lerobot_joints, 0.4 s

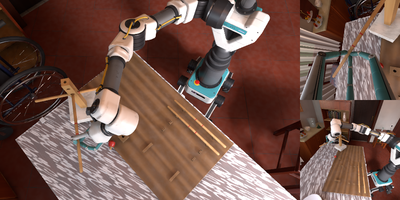R joints 116 22 -86 48 -128 92 65, 884 -293 227, 43 -52 -74, -55 50 -67, 5, tips 0 -16 199, 4 4 199, -5 4 198. Torso joints 186. Base. Camera 875 24 1083, -31 -19 -93, -53 85 0
{"j1.pos": 116.0, "j2.pos": 21.8, "j3.pos": -86.3, "j4.pos": 47.6, "j5.pos": -127.7, "j6.pos": 92.1, "j7.pos": 64.8, "grip.pos": 3, "thumb_x.pos": 0.0, "thumb_y.pos": -15.9, "thumb_z.pos": 198.6, "index_x.pos": 3.6, "index_y.pos": 3.9, "index_z.pos": 198.8, "middle_x.pos": -4.6, "middle_y.pos": 3.7, "middle_z.pos": 198.2, "t1.pos": 186.4, "forward.pos": 0.0, "left.pos": 0.0, "turn_left.pos": 0.0}

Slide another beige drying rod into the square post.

{"j1.pos": 117.0, "j2.pos": 35.3, "j3.pos": -86.9, "j4.pos": 66.2, "j5.pos": -125.8, "j6.pos": 96.2, "j7.pos": 68.5, "grip.pos": 4, "thumb_x.pos": 0.0, "thumb_y.pos": -3.2, "thumb_z.pos": 194.3, "index_x.pos": -11.7, "index_y.pos": -6.1, "index_z.pos": 191.3, "middle_x.pos": 10.3, "middle_y.pos": -5.7, "middle_z.pos": 191.4, "t1.pos": 186.4, "forward.pos": 0.1, "left.pos": 0.1, "turn_left.pos": 0.0}
